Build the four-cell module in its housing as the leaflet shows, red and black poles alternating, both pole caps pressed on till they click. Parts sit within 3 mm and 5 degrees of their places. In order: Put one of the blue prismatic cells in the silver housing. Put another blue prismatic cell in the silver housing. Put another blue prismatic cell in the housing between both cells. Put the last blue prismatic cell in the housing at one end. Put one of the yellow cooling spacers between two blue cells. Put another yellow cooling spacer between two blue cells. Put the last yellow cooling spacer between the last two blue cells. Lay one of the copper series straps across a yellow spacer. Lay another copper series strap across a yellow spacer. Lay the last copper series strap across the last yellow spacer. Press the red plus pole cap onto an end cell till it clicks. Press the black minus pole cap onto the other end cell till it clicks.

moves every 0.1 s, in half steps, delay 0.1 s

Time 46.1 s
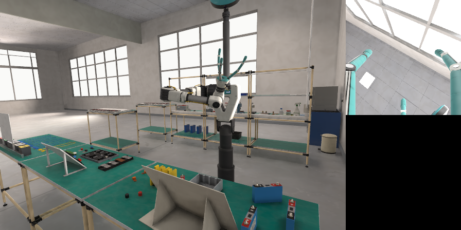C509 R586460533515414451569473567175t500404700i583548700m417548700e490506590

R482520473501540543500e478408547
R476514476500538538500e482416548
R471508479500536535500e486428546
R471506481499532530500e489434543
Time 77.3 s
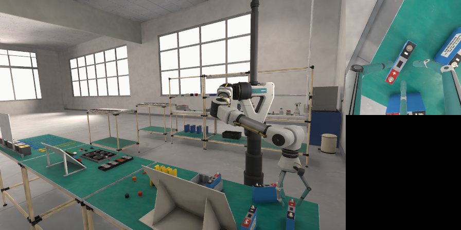C509 R619630434500600500418500557057t500465699i531517699m470518699e566533501

R504546499t500508500i493497500m506496500
R504538501t500511500i490495500m509494500
R502522502t500511500i490495500m509494500
R502512502t500499500i491494500m509495500
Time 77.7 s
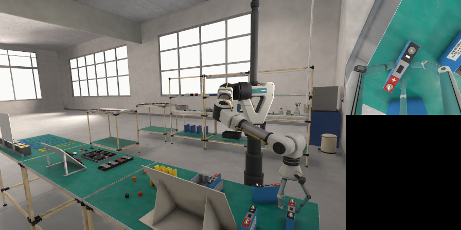C509 R620637433500600500418500557038t500474700i521513699m478513699e568537501

Rt500502500i499499500m502499500
Rt500514496i487492495m514492495
Rt500527491i475486488m525486488
Rt500531488i468480484m531481484
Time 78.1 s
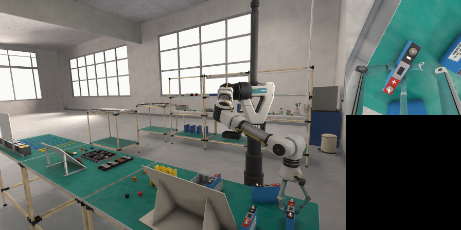C509 R620638433500600500418500557023t500476699i511511696m489510696e568538501

R502496502t500530489i477480488m522481489
R501492504t500534488i484478490m515479491
R501488504t500532489i485478491m514478492
R501484504i486477491m514477491
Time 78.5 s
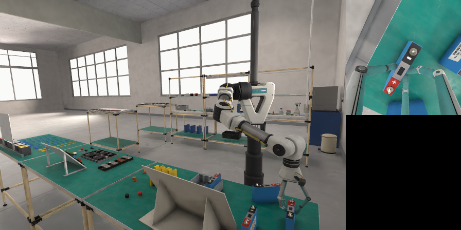C509 R620638433500600500418500557018t500476698i505510695m495510695e568538501

R501466504
R499442504i487476490m513477490
R490410513
R473382532t500533488i488476490m511477491
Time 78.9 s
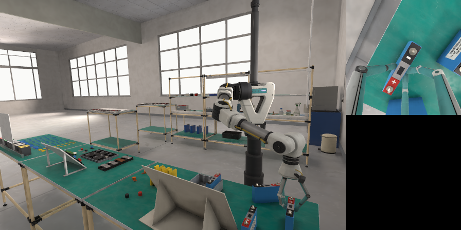C509 R619632434500600500418500557017t500475699i505509696m495509695e565534501

R448372558
R424376583t500534488i490476491m510476492
R404394602500502500500
R393412612i491475492m509476492
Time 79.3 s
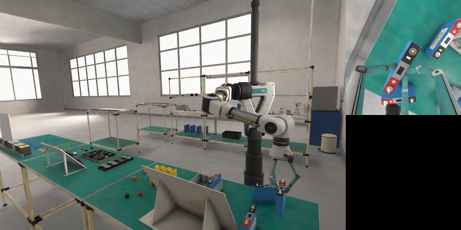C509 R609614444500600499418500557017t500475699i505508696m494508696e548524508

R387428619
R385442623502502500500i492475491m507476492
R382452627t500535487i493475491m506476492e380472624
R382460627502502500500e389474634
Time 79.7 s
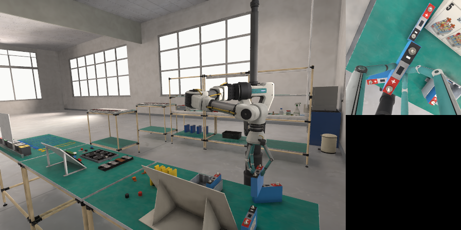C509 R590604463500600499418500558017t500474699i505508696m494508696e527518526

R380468628i495474492m505475493e397480645
R380474628502502498500e408486655
R380480628
R380484628502502500500
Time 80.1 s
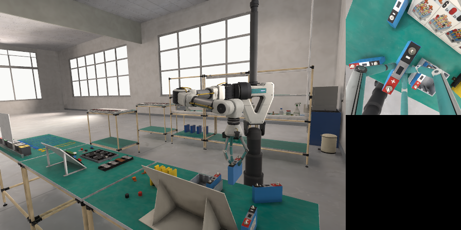C509 R567601486500600499419501558017t500474699i506507696m494507696e511515550

R380490628502502500500
R380496628
R382504625502502500500
R389514620
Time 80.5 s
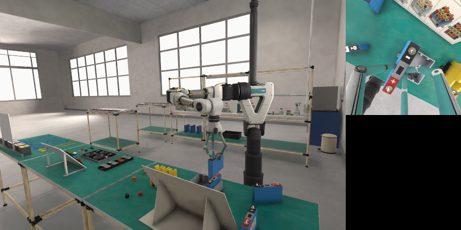C509 R547601506500600499419501559017t500473699i506507696m494507696e503515579

R407524600
R434534572
R463532543
R485520520
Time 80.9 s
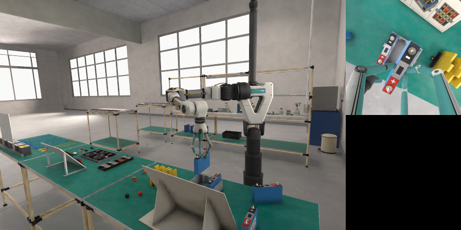C509 R537607517500600500420500559017t500474699i506507696m494507696e503515597

hold
hold
hold
hold
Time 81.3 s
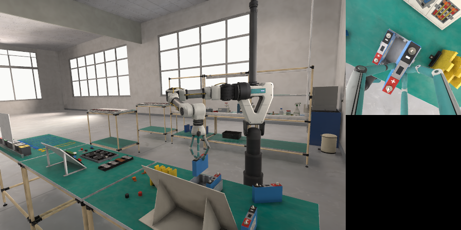C509 R536608518500600500420500559017t500473699i506507696m494507696e503515598

R504492503t500537486i496475493m504476493
R506492503
hold
hold
hold
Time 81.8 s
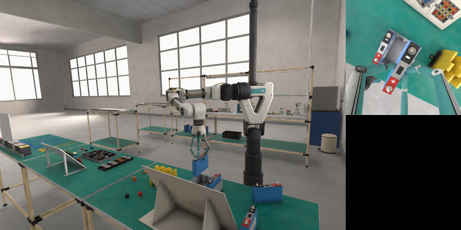C509 R536608518500600500420500559017t500474699i506507696m494507696e503515598

R507492497502500498500
R507494495505500497500
R507506495507500497500
R505522497
R504536501
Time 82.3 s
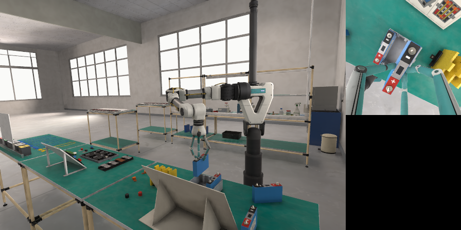C509 R536609517501600503420499559017t500474699i506507696m494507696e503515595

R504544503
R504546503
R504542503498500500500t500535488i477483486m522484487
R504532501
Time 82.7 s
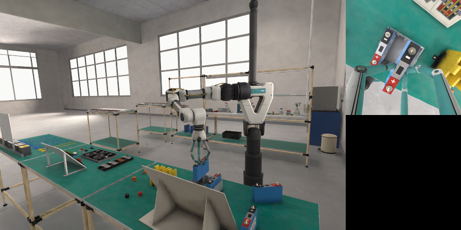C509 R536617517501600504420499559017t500474699i506507696m494507696e503516592

R504522503
R502514500t500532489i480480487m520480487
R500508498
R499506496
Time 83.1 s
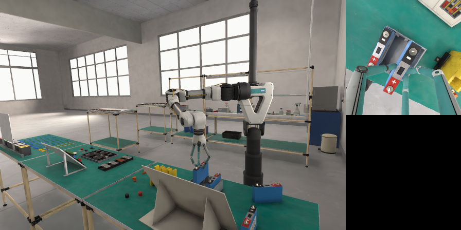C509 R536622517501600503420499559017t500476699i504509696m496509695e503517591

R501506496498500502500
R504508503495500503500
R505512505491500507500
R503510505i482479487m520479487
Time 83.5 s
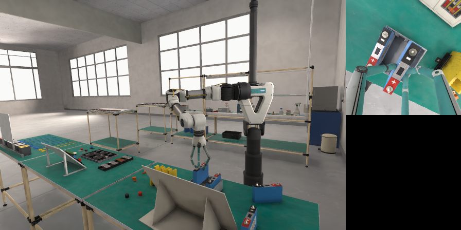C509 R537624517501600502419499559017t500476699i504509695m495509695e503517591

hold
Ri483478488
hold
hold
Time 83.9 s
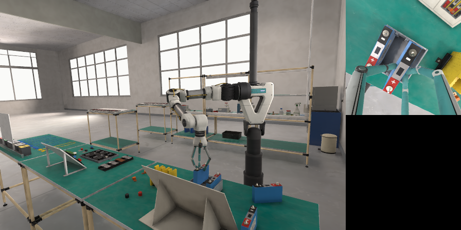C509 R537625518499600499419500559017t500475699i503509695m495509695e503517592

R497486495
R497474495
R499462496
R500460500t500533488m519478487
R503466505
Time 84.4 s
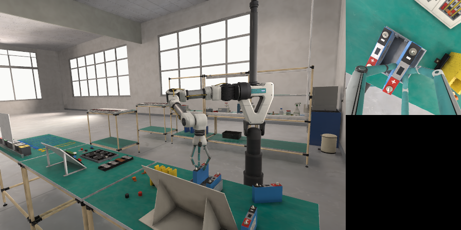C509 R536622517499600499419499559017t500475699i504509695m496509695e503516593

R505476505
hold
Ri483477489m518479488
hold
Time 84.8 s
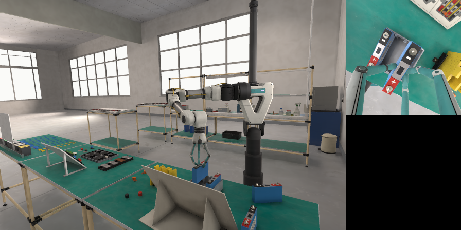C509 R536620517499600499420499559017t500475699i504509695m495509695e503516593

hold
R504494503502500498500
R504496503505498495500
R502500502508498491500
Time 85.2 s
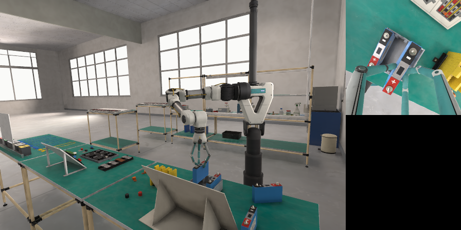C509 R537620517499600500419499559017t500475699i504509696m495509695e503516593

R502500502508498491500
R502504502
R502506502
R502508500i484477488m517478488
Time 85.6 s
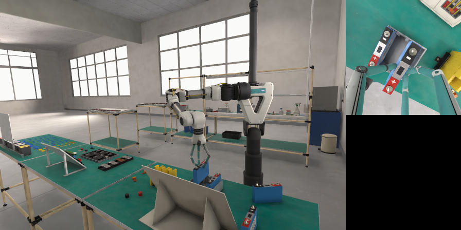C509 R537621517503600504419500559017t500475699i504509696m496509695e503517591

R500508498
R501506496
R500506498498500500500
R504508503495500503500
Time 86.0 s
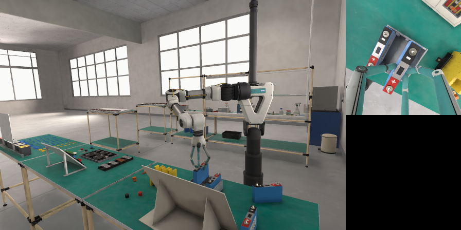C509 R536624517503600504419501558017t500475699i504509695m496509695e503517590

R507508509491500505500
R509504510
Rt500534488i485477489m516478489
hold
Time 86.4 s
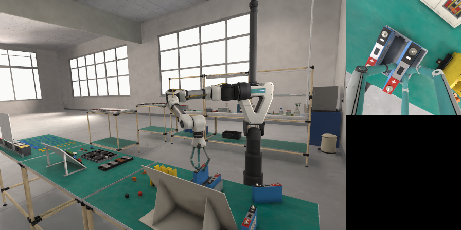C509 R537626517501600500419501558017t500475699i504509695m495509695e503517592

R504494503
hold
hold
hold
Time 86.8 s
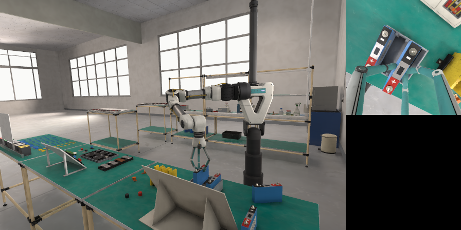C509 R537626517501600500419501558017t500475699i504509696m495509695e503517592

R504514503
R504536503
R504552503
R504558503t500526491i489482492m511483492
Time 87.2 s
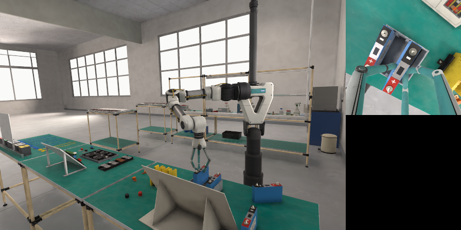C509 R537630517501600500419501558017t500475699i504509696m496509695e503518589

R502540502500500502500t500509498i496494498m504494498
Rt500499500i501500500m499500500
Rt500499500i501501500m499501500
Rt500499500i502501500m498501500
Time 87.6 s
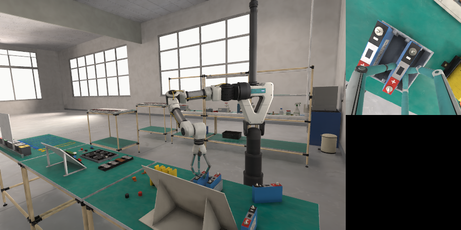C509 R537637517501600500419500558020t500473699i505510696m494510696e503519587

Rt500499500i502501500
Rt500495500i508503501m492503501
Rt500490500i518506503m483506503
Rt500492500i517505503m483505503
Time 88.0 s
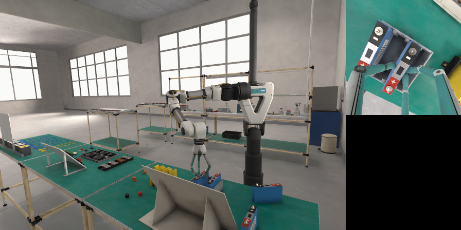C509 R537637517501600500419500558029t500469699i511512697m489512696e503519587

Rt500498500i512503502m487503502
Rt500503500i506501501m494501501
Rt500504500
Rt500503500
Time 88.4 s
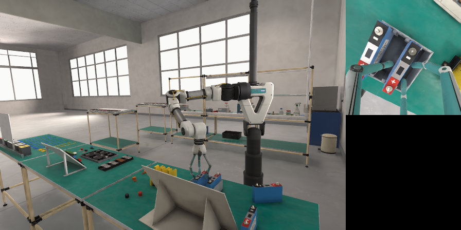C509 R537637517501600500419500558052t500465699i527516699m473516699e503519587

Rm499500500
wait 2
R502472502t500497500i503501500m497502500
R508448501498496500500
R530430493489484502500
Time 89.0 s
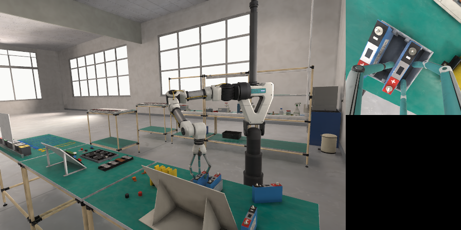C509 R536635517501600500419500558054t500466699i529517699m471517699e503519588

R557430483481468505500i501501500
R579444474470454511500
R590458470465446515500
R592472470462440520500
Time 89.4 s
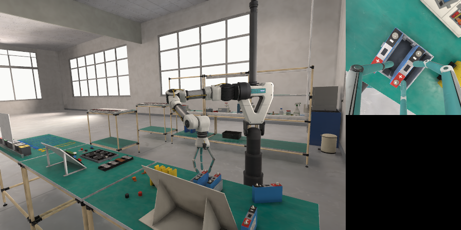C509 R544625514498599489410503543057t500465699i530518699m470518699e503517591

R592478470464438523500
R588484472468436525500e500506464
R586486471471436528500e500506447
R584488471475434530500
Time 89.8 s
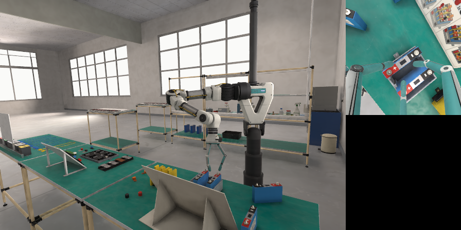C509 R558622507493595468401496510058t500465699i530518699m470518699e503519584

R584488471480434533500
R584490469488432535500
R582490469495434534500
R582492467502432535500
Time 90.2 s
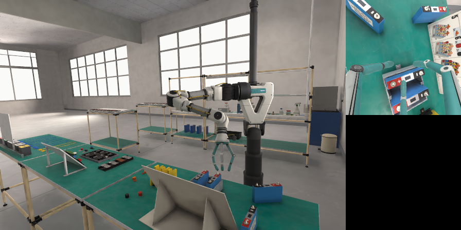C509 R571620502491589456406478474058t500465699i530518699m470518699e505521568

R581492464509432534500e532500388
R581492464515432531500
R581492463522434528500
R581494463526434525500
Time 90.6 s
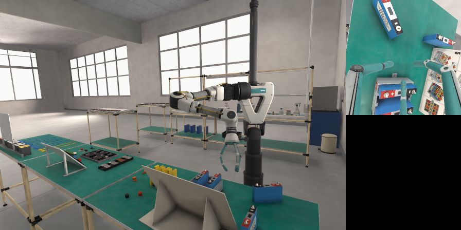C509 R584619496491590457427465441058t500465699i530518699m470518699e512521548

R581494461531434521500
R582496459536436516500
R584496457541436511500
R586500455541438507500
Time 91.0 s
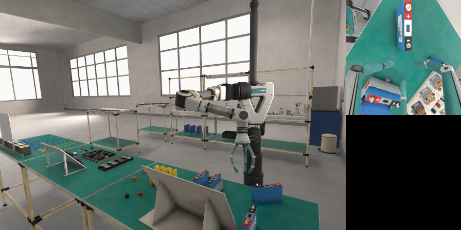C509 R596619490494595471458471414058t500465699i530518699m470518699e523518531

R591502452542438503500
R597508451539442498500
R597514453535450496500e583512424
R583524461523464496500e575520439
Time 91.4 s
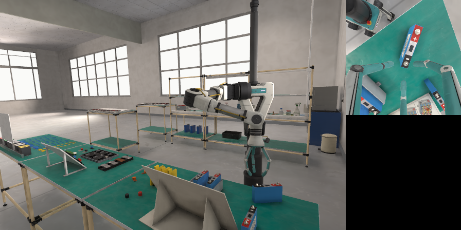C509 R613621482499600495493495400058t500465699i530518699m470518699e536519516

R565530472
R539524486
hold
R508504501
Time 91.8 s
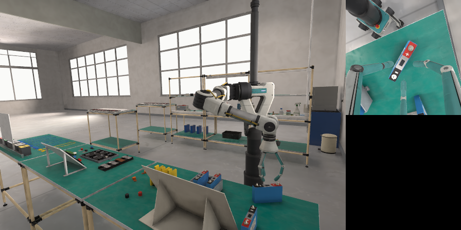C509 R621625479500600500502500400058t500465699i530518699m470518699e544521510

hold
R504500503500500500500
hold
R502508500
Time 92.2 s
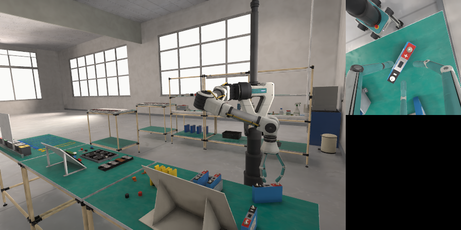C509 R621625479500600500502500400058t500465699i530518699m470518699e544522510

R500526500500498500500
R498542500
R498552500
R500550500t500505500i495497500m504497500
